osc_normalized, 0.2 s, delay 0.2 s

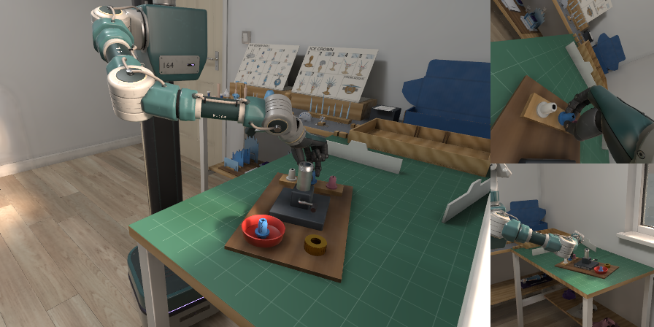R 553 211 850, 28 23 -93, -38 92 11, 10, tips 15 33 124, 24 60 125, 6 58 125, -10 40 58, -21 40 53. Camera 1063 -342 1179, -77 51 -39, 54 84 4

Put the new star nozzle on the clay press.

[0.033, -0.047, 0.264, -0.077, -0.025, -0.065, 1.00, 0.000, 0.000, 0.000, 0.000, 0.000, 0.000, 0.000, 0.000, 0.000, -0.006, 0.004, -0.002, -0.002, 0.005, -0.011]
